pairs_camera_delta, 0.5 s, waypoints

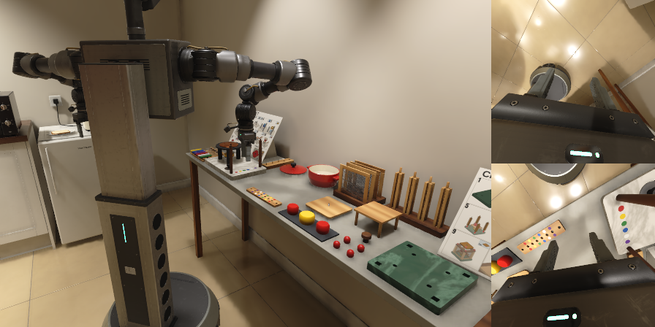R 1 -32 1389, 0 95 33, -30 -31 90, 60. L -869 -164 1648, 0 94 34, 51 -29 81, 68. Base. Camera 587, 0 -94 -33

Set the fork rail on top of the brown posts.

R: position x=+34 y=+55 z=-38 rotation rx=+0.1 ry=-48.9 rz=-16.9 | L: position x=+0 y=+0 z=+0 | base forward=+0 left=+0 turn_left=+0.0
